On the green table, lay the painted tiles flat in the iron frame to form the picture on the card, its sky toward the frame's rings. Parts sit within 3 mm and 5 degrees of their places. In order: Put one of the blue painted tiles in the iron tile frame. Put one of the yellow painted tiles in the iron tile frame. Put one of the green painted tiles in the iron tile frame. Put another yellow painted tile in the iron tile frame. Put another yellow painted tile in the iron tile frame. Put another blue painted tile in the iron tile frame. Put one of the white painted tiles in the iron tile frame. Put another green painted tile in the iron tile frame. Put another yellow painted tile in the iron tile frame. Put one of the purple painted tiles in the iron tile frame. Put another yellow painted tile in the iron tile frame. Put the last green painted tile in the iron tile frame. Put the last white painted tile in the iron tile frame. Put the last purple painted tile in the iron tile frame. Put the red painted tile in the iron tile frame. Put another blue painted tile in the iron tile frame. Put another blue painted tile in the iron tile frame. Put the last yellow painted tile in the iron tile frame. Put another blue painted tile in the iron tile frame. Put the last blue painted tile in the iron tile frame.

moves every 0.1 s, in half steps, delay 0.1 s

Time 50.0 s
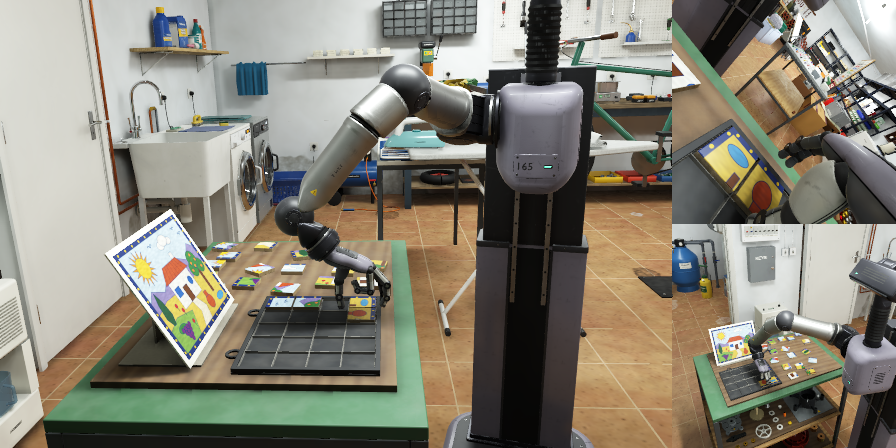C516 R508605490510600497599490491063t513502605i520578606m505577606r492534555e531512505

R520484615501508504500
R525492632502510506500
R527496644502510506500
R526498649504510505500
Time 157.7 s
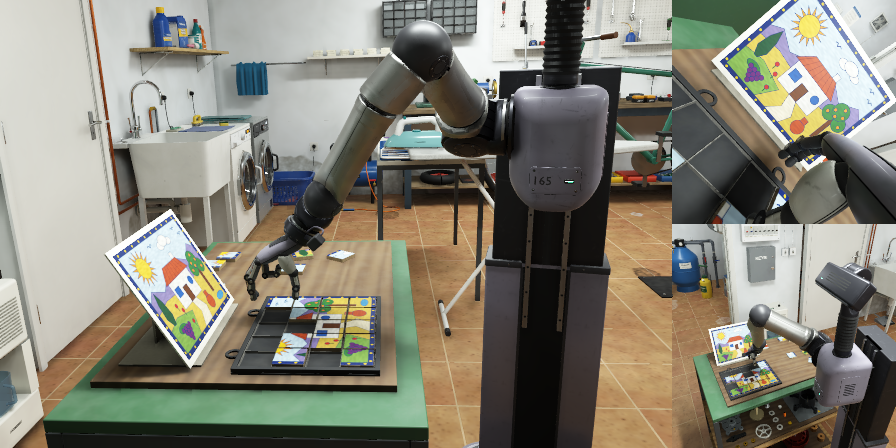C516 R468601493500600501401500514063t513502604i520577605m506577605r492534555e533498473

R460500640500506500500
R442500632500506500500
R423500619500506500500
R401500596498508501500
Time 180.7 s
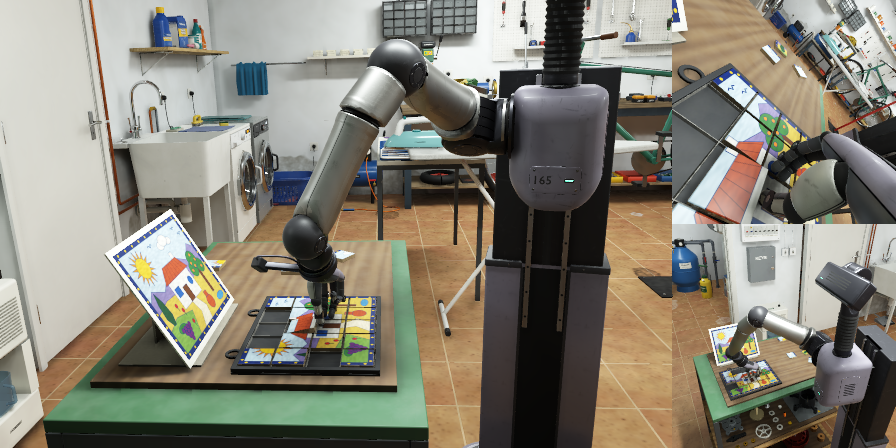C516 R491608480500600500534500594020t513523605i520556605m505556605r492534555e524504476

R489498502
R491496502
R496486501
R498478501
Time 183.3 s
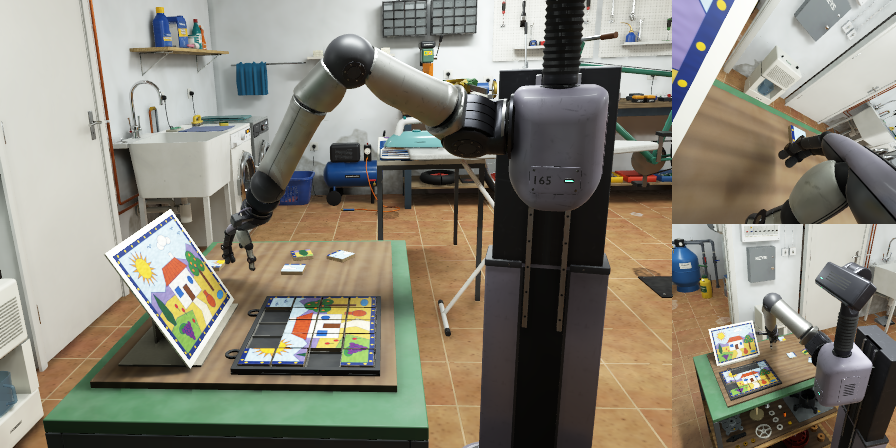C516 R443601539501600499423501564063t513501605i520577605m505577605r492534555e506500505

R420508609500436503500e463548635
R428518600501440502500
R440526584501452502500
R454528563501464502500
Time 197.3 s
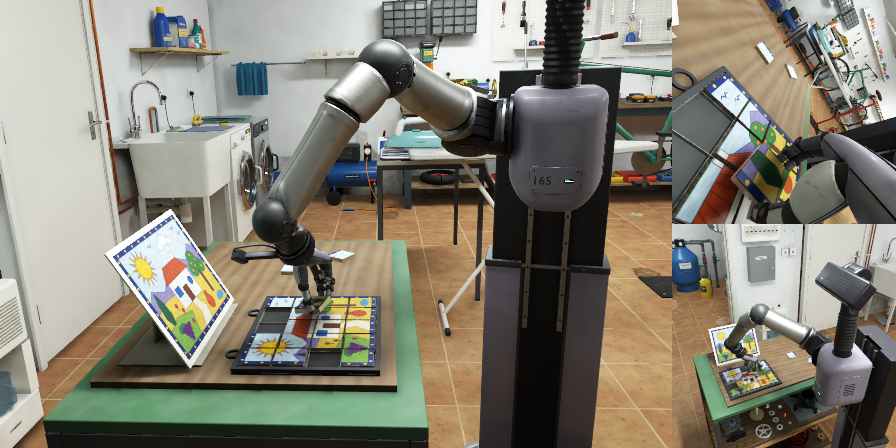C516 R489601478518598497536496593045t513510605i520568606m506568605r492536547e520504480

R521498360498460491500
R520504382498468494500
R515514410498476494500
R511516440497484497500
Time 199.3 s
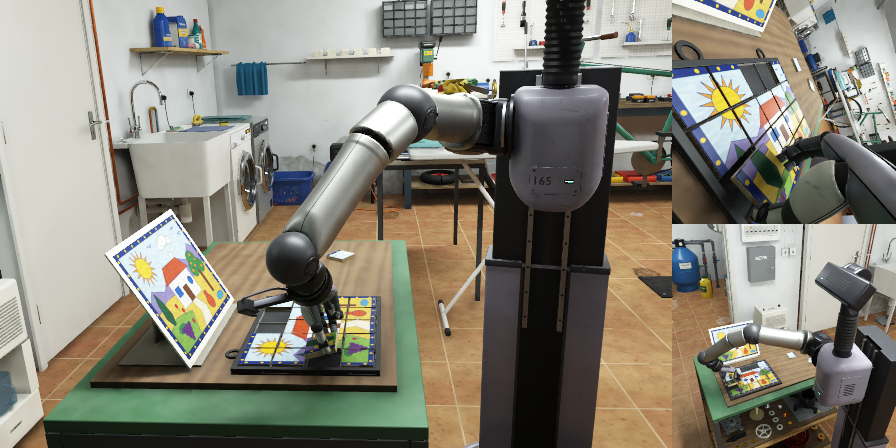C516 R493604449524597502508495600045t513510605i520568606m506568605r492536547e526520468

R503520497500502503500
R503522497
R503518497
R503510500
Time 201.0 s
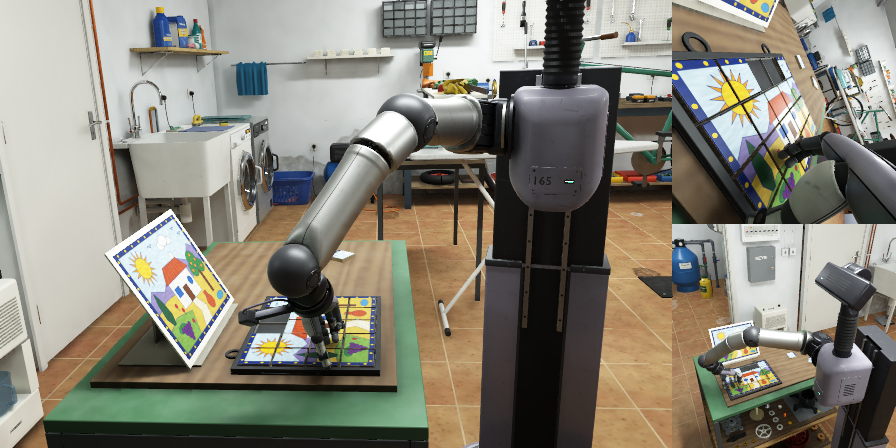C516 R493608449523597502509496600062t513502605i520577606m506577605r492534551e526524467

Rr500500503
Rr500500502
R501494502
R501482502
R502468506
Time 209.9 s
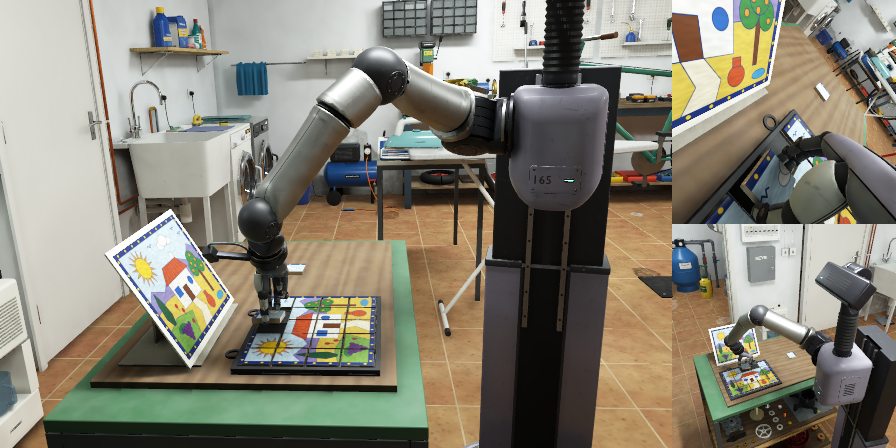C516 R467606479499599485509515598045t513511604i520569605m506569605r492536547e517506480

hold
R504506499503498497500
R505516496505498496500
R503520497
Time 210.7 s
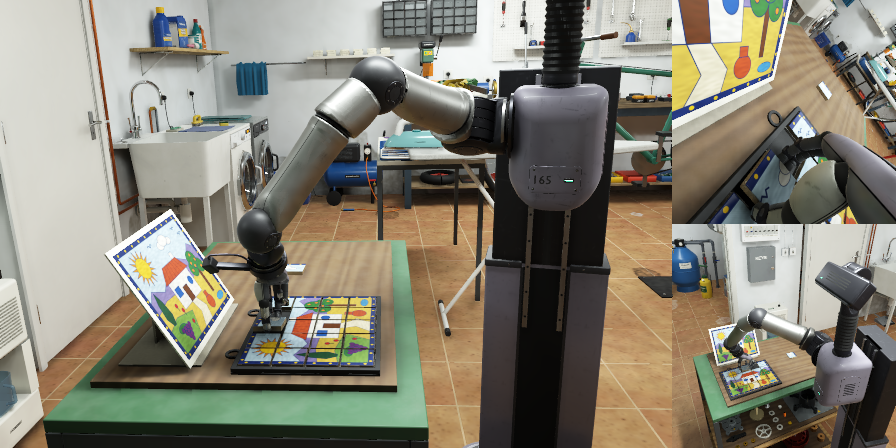C516 R467609479501599487508513599045t513511604i520569605m506569605r492536547e517510479

hold
Rt501509499i500496499m499495499
Rt500503500i500499500m500498500
Rt500499500i500501500m500501500
Rt500498500i500502500m500502500
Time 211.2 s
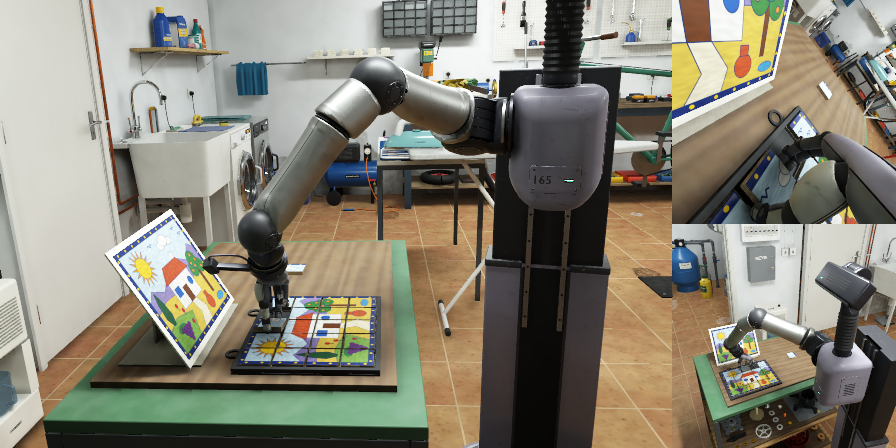C516 R467609479501599487508513599047t513510604i520569605m505569605r492536547e517510479

Rt500497500i500503500m500504500
Rt500496500i500505500m500504500
Rt500493500i500506500m500506500r500499504
hold
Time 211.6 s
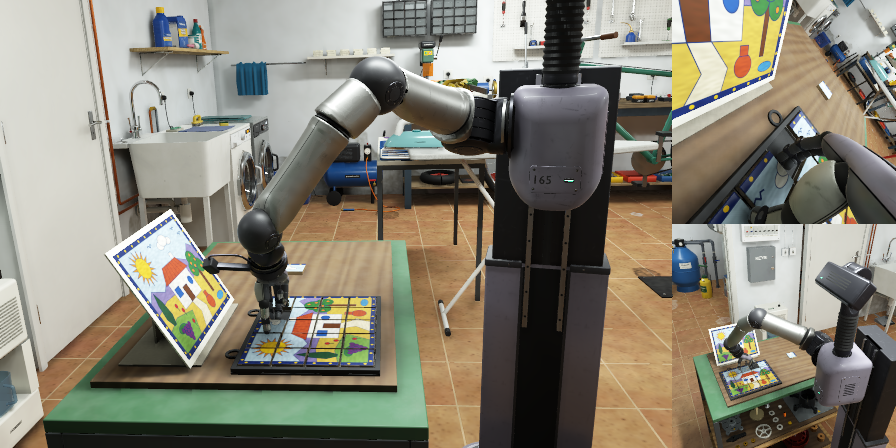C516 R467609479501599487508513599054t513506604i520573605m506573605r492536547e517510479

Rr500500505
Rr500499505
hold
hold
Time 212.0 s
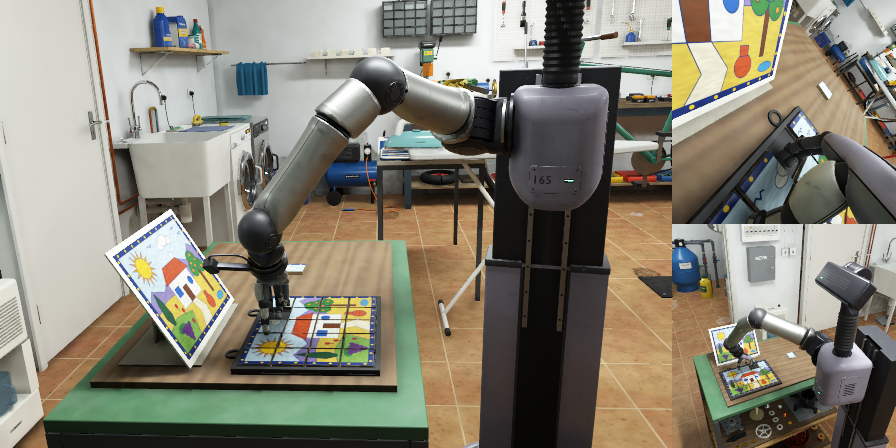C516 R467609479501599487508513599062t513501604i520577605m506577605r492534553e517510479

R501494502
R501482502
R503468503
R504456520
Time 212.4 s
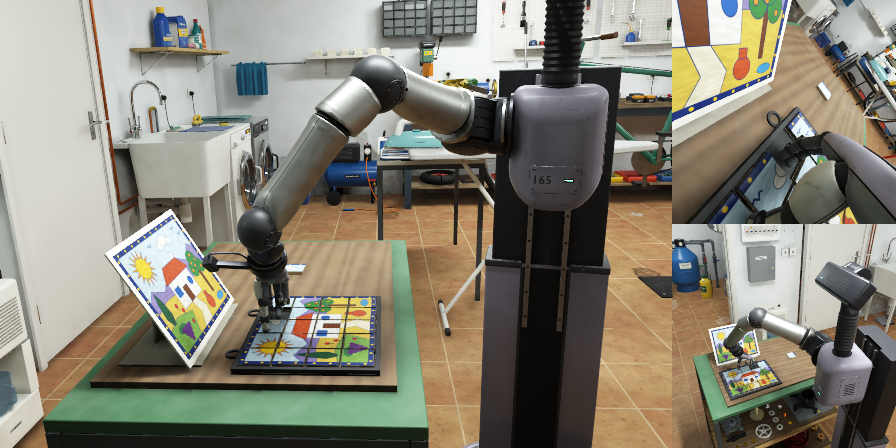C516 R467608479501599487508513599062t513501604i520577605m506577605r492534555e517509479

R507454542503500500500
R508466570r500500501
R512482593506502500500
R514494617506502500500e492470533
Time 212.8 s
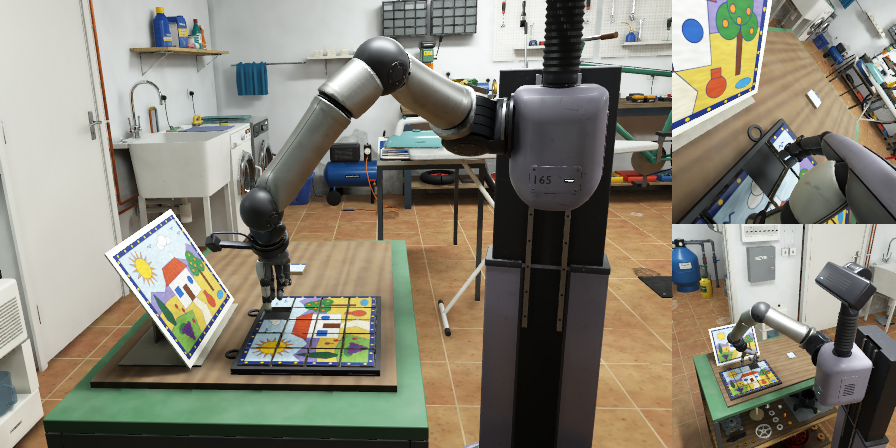C516 R468602487500599488508512599063t513501604i520577605m506577605r492534555e518502482

R516498632508502501500e487474537
R517498639508502501500
R517498642508502501500
R517498642507502499500
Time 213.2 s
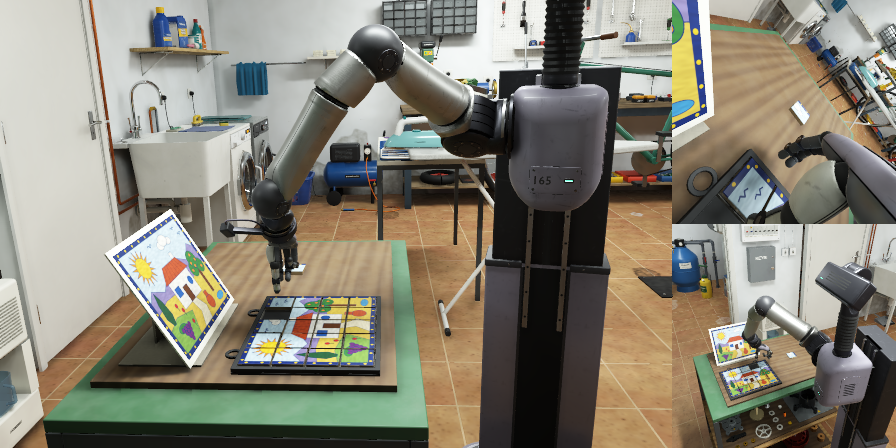C516 R470601509500600492509508599063t513501604i520577605m506577605r492534556e517497488

R517498642507502499500
R517500642507504502500
R517504639507504502500e470506545
R516510629508502501500e467514544
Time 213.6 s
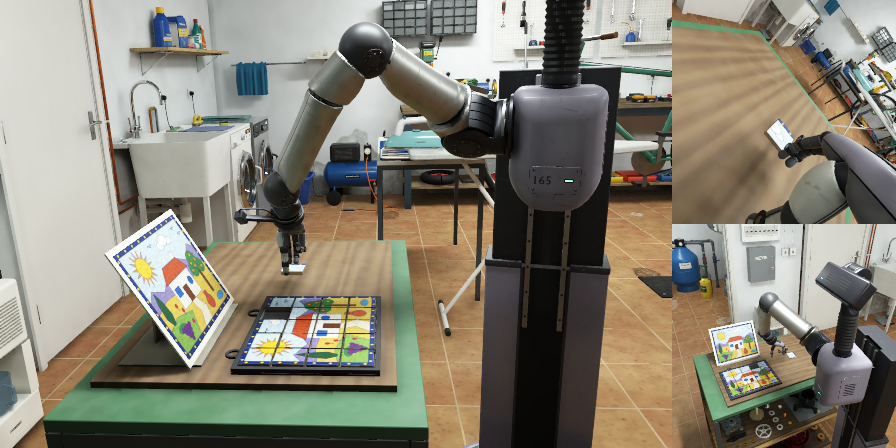C516 R473602533500600495511505599063t513501604i520577605m506577605r492534556e513496494

R515518614e464524541
R512524593506502500500e468530530
R509526569e473530521
R506518540e482522513
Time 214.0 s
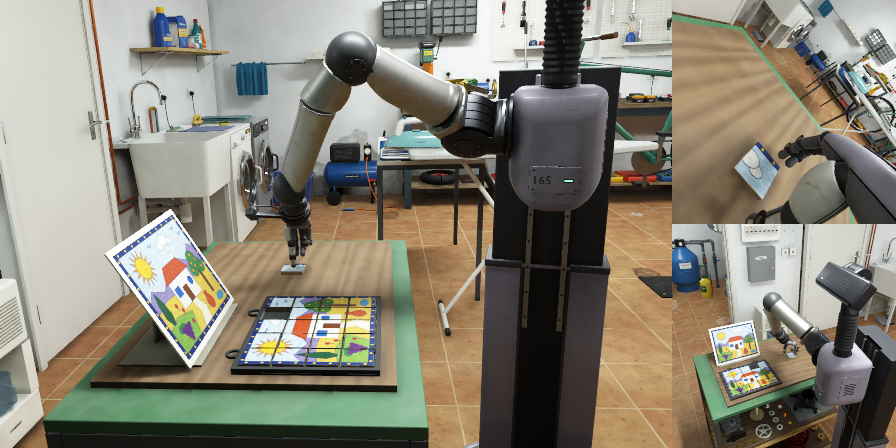C516 R475605552500600499512501599063t513501604i520577605m506577605r492534556e508499501

R504508517503500500500e491512505
hold
hold
hold
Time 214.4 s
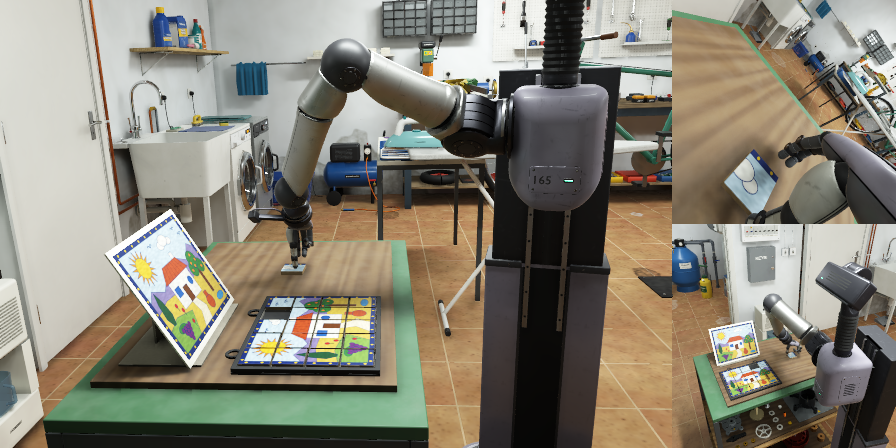C516 R475607556500600500512500599063t513501604i520577605m506577605r492534556e505502503

hold
hold
hold
R500500497
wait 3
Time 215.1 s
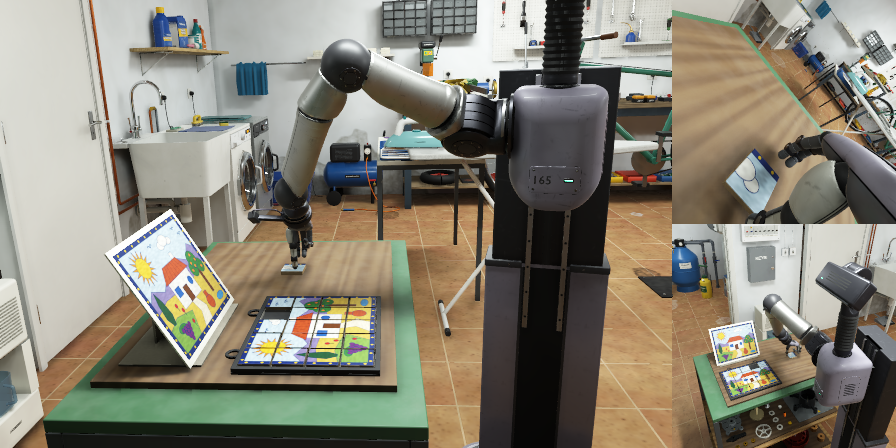C516 R475607556500600500512500599063t513501604i520577605m506577605r492534556e505502503

R503510500
R504522499
R503526500
R502522499
hold
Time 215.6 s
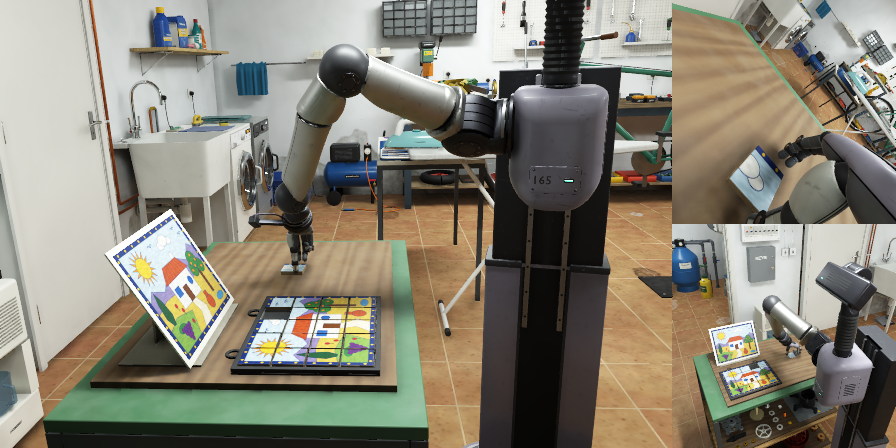C516 R475610556500600500512500599063t513501604i520577605m506577605r492534556e504504502

R502504499
hold
hold
Rt500509500i500491500m500491500
Rt500504500i500498500m500498500
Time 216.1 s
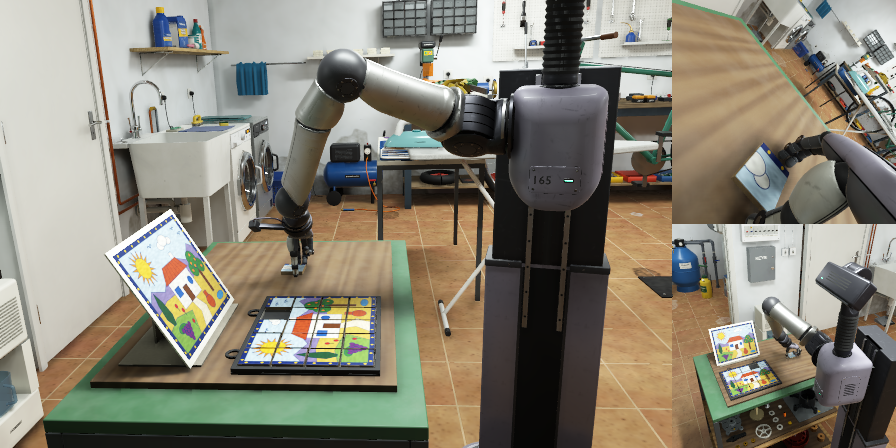C516 R475612556500600500512500599063t513501604i520577605m506577605r492534556e504506502

Rt500508500i500496500m500497500r500500498
Ri500495500m500495500r499500500
Rt500505500i500495500m500495500
Rt500504500i500495500m500495500r500500501
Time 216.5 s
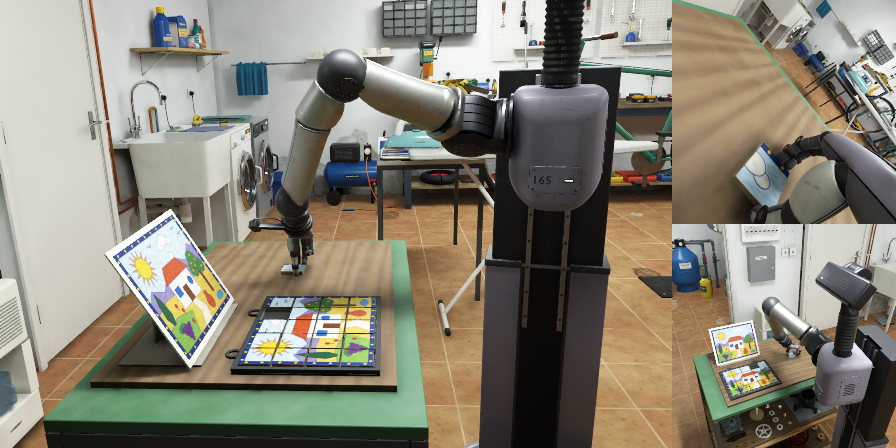C516 R475612556500600500512500599050t513508604i520571605m506572605r492534555e504506502

Rt500502500i499500500m499500500
Rt500507500i499498500m500498500r500500499
Rt500512499i499496500m500496499r500500497
Rt500512499i500495500m500495499
Rt501512499i500493500m500494499
Ri500493499r500500498
R503492500r500500498
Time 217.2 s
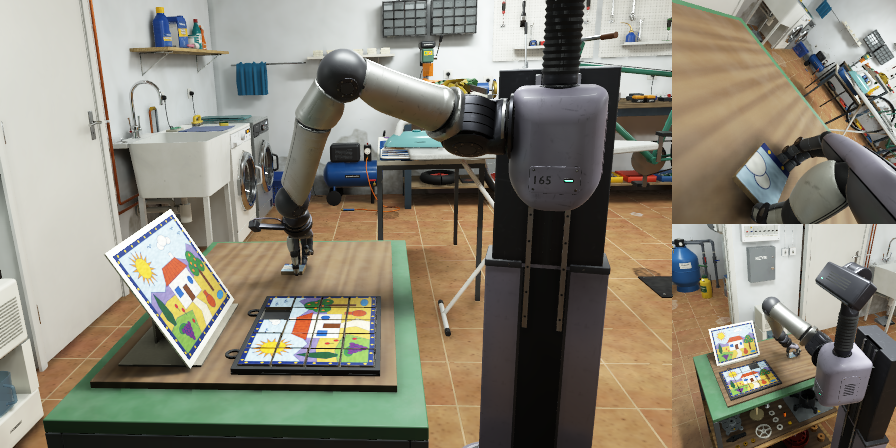C516 R475612556500600500512500599046t513511605i520569606m505569605r492534553e504506502

R503482500r500500498
R501470492499494498500
R497460476499482498500r500500498
R495456454499466496500
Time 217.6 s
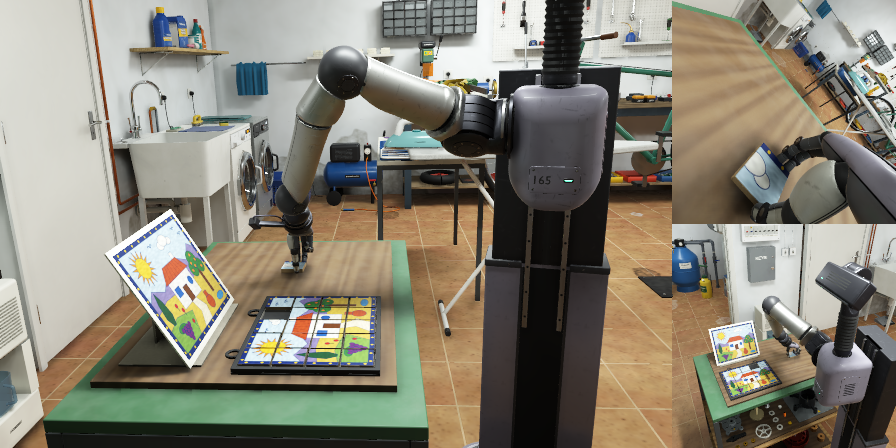C516 R475609555500600500511500599045t513510605i520568605m506569605r492534551e505504502

R494460431500450494500
R491468413502438490500r500501498
R489478399504426489500
R488486389505420488500
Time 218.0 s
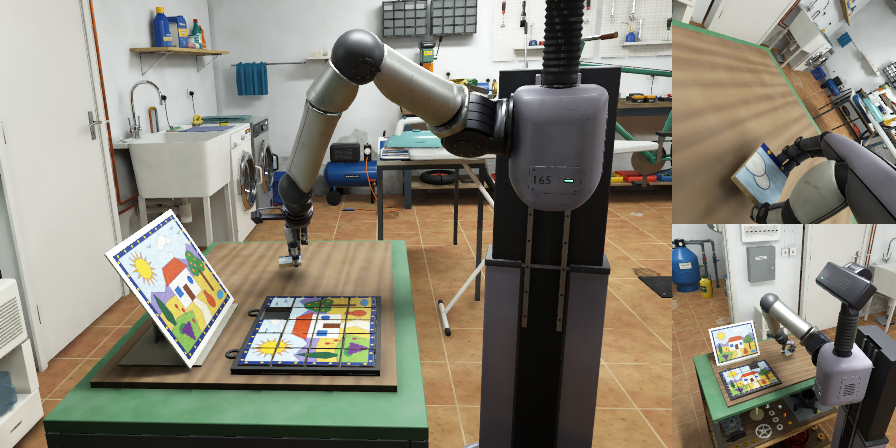C516 R474603545503600500486500599045t513510605i520568605m506569605r492534549e511498495

R490494384505416488500
R489496383506414489500r500501499
R490498384508414491500
R490498382509414492500
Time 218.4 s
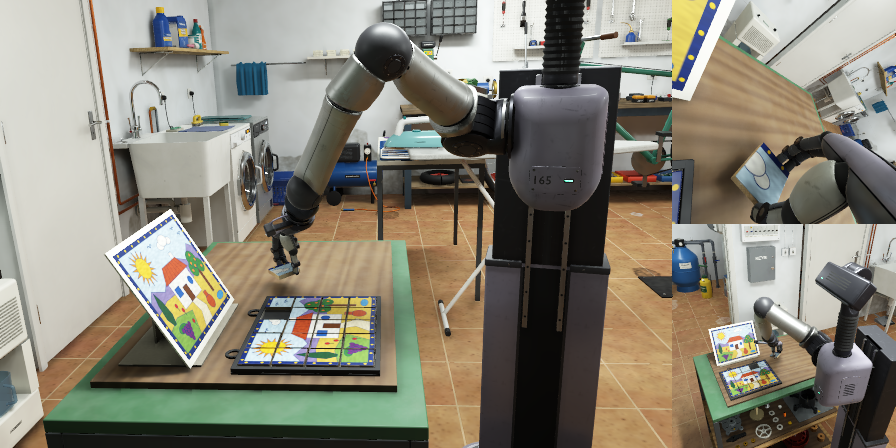C516 R472601526509599507441500581045t513510605i520568605m506569605r492535548e521497483

R491500383509414492500
R492500387510418494500
R493500397509426495500
R495506415509438498500
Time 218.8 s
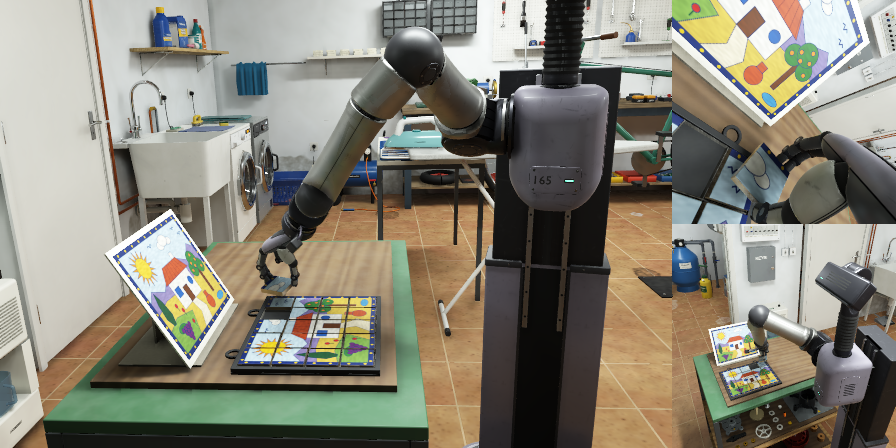C516 R470601507508598517409500542045t513510605i520568605m506569605r492536547e532500472

R496514435507452499500
R499518456504468499500
hold
hold
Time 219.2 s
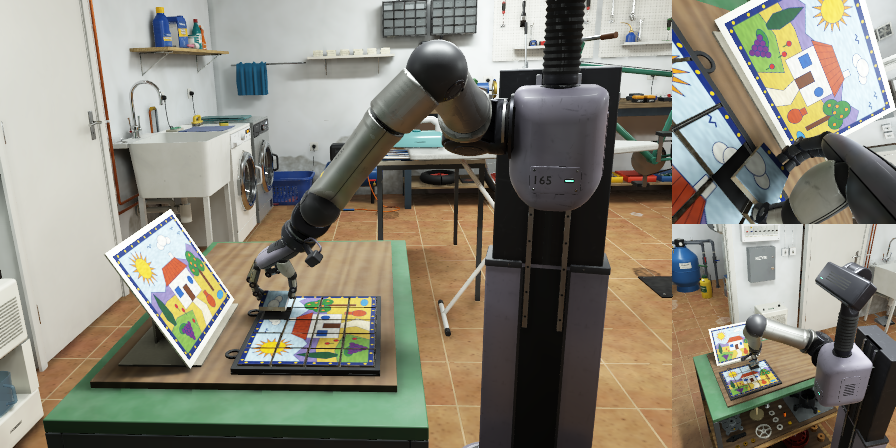C516 R468603494503597524401500512045t513510605i520568605m506569605r492536547e538506466

R502500499500498500500
hold
hold
hold
hold
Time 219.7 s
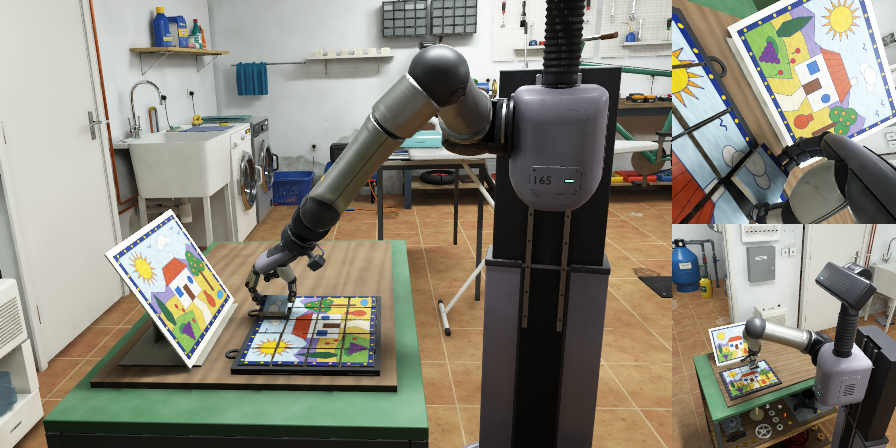C516 R468604493502597524400500508045t513510605i520568605m506569605r492536547e538507466

R503496503e505506496
R501496504e505506496
Re503504497
hold
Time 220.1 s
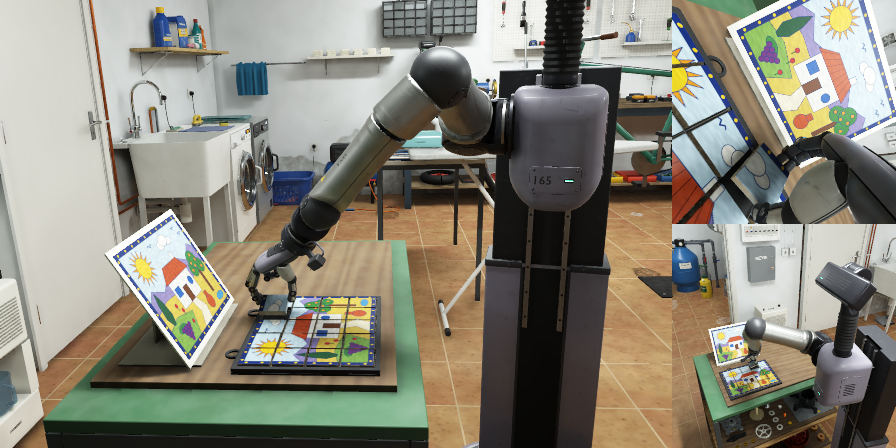C516 R468604494502597524400500508045t513510605i520568605m506569605r492536547e539507465

hold
hold
R501510502
R501520502498500501500
R503524500
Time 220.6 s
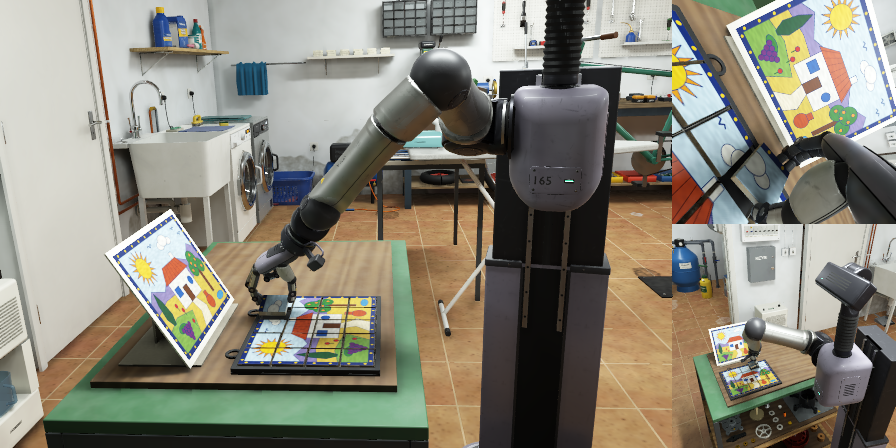C516 R468605494502597524400500509045t513510605i520568605m506569605r492536547e539508465

R503518500
R503510500
hold
hold
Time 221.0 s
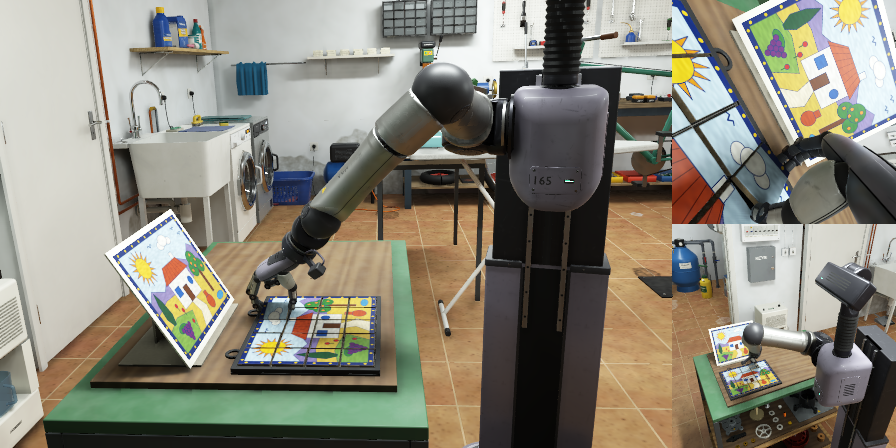C516 R468608494502597523400500509045t513510605i520568605m506569605r492536547e539513463

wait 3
R503500500
hold
hold
Rt500506500i500497500m500497500
Rt501500500i500499500m500499500
Rt500498500i500502500m500502500
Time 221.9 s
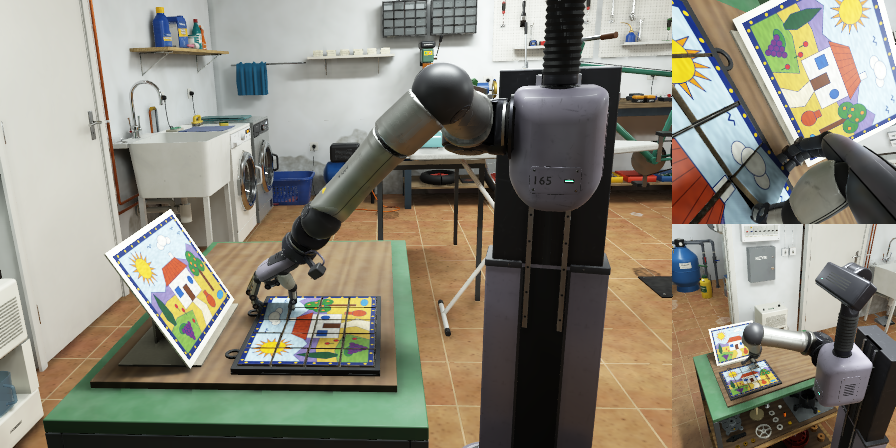C516 R468608494502597523400500509046t512510605i520569605m506569605r492536547e539513463

Rt500497500i500503500m500503500
Rt500496500i500504500m500504500
Rt500492500i500507500m500507500r500499502
Rt501491500r500499504
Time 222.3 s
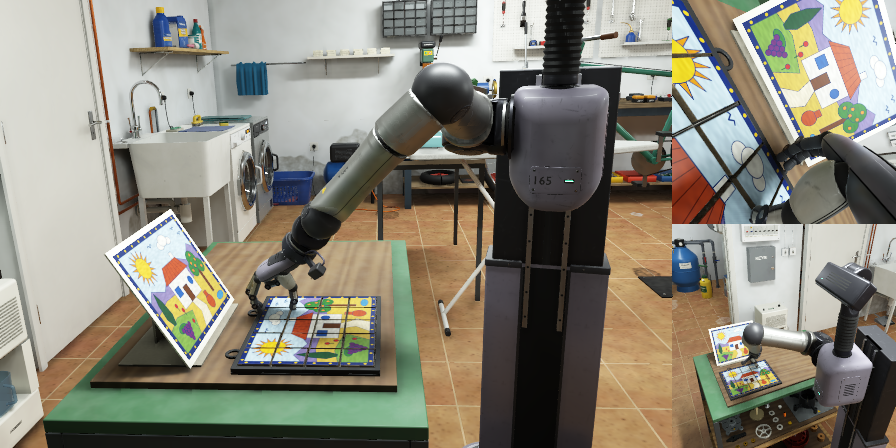C516 R468608494502597523400500509052t512508605i520572605m506572605r492536547e539513463

Rt501491500m500504500r500498506
Rt501494499r500499505
Rr500499504
Rt500501500r500500503
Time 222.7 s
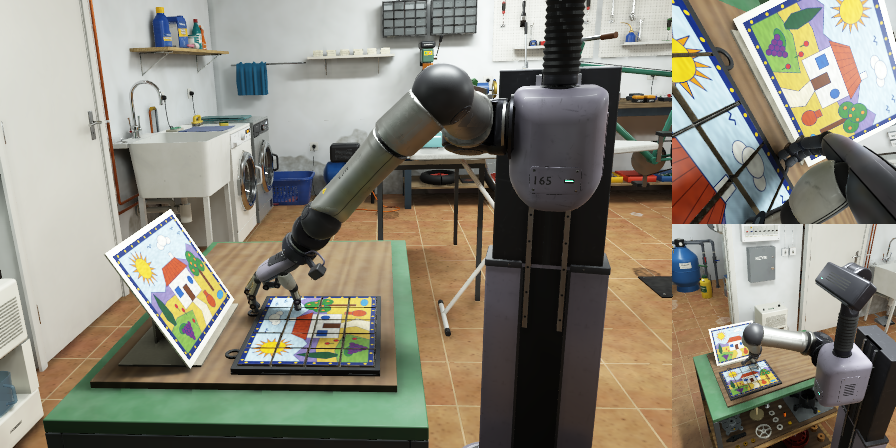C516 R468609494502597523400500509066t513498604i520577605m506577605r492534553e539513463

Rt500503500
R503490500
R503476500
R502464506497500500500t500501500
R501458520494500500500
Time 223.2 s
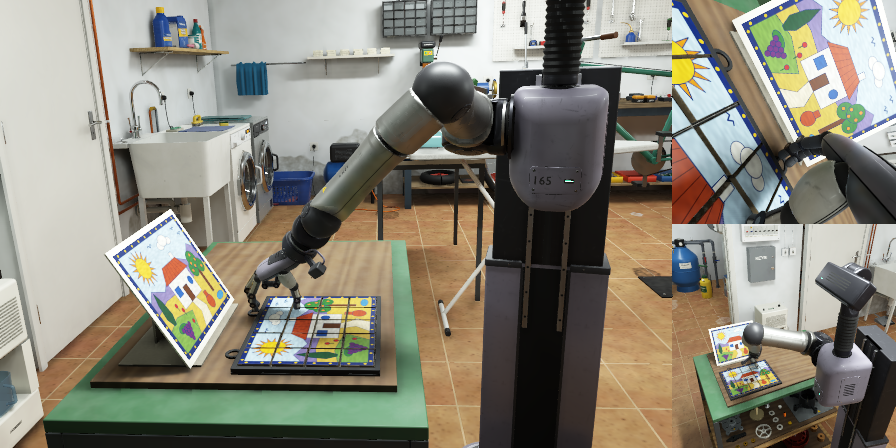C516 R468607494502597523400500508064t513501604i520577605m506577605r492534555e540512463

R503454540490500501500
R504450557487500501500
R505440573483500502500
R505430585479500503500
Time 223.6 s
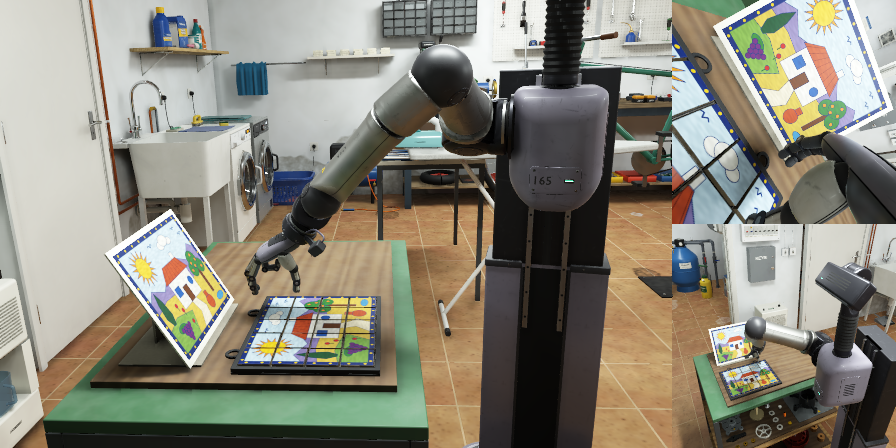C516 R468600499502598519400500508063t513501604i520577605m506577605r492534555e539506466

R506426590479500503500
R505430585479500503500
R505440573483500502500
R506454556487500501500e476462542
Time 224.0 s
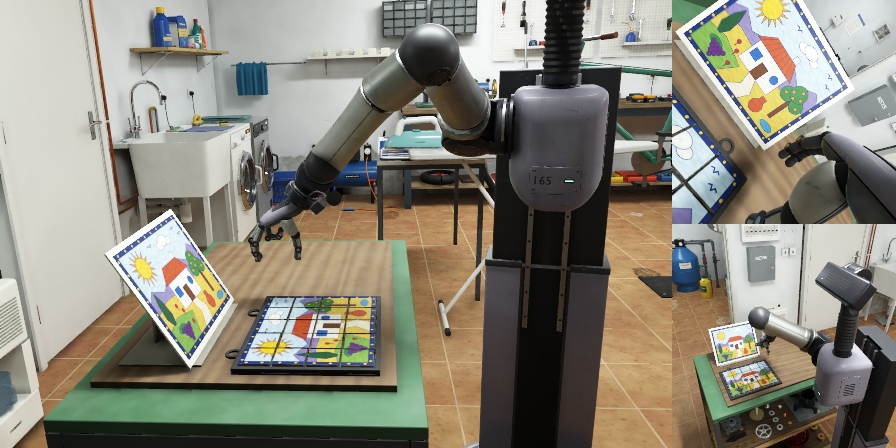C516 R469588513500600506400500508063t513501604i520577605m506577605r492534555e535498472

R505470536492500499500
R503484519
hold
R501496502
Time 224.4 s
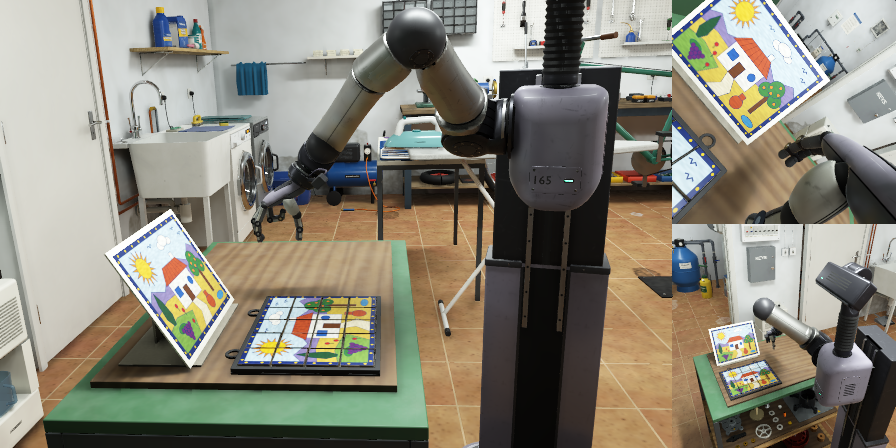C516 R469582520500600500400500508063t513501604i520577605m506577605r492534555e532492478

hold
hold
hold
hold
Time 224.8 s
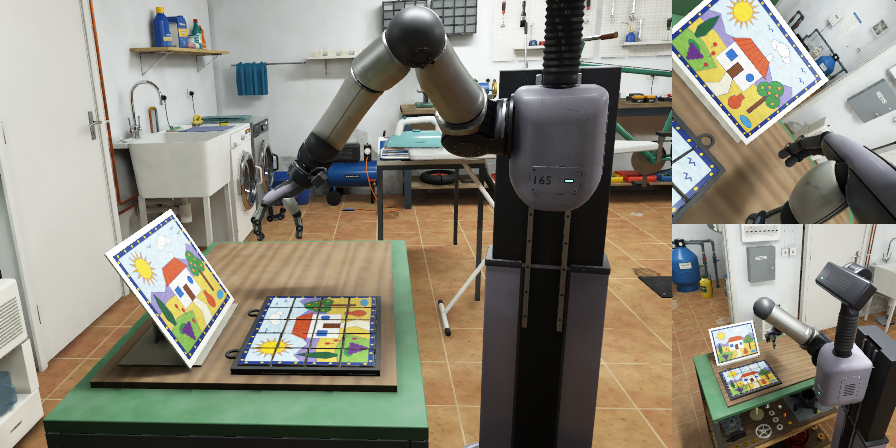C516 R469582521501600500400501508063t513501604i520577605m506577605r492534555e531492478

hold
hold
hold
hold
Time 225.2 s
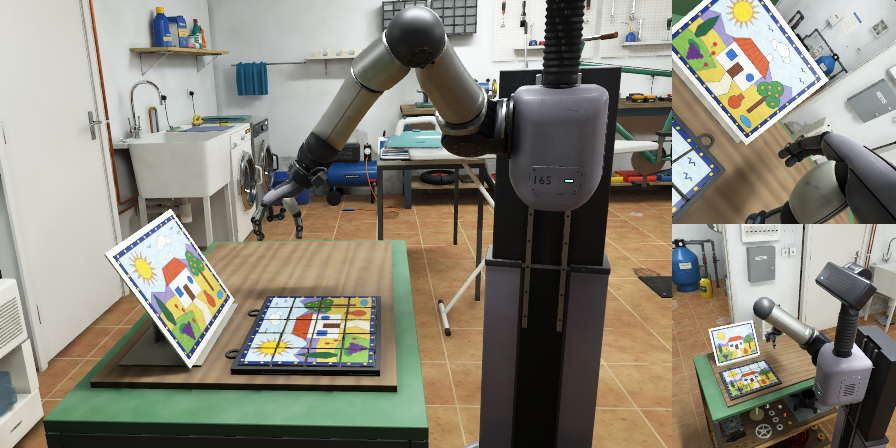C516 R469582521501600500400501508063t513501604i520577605m506577605r492534555e532492478

done
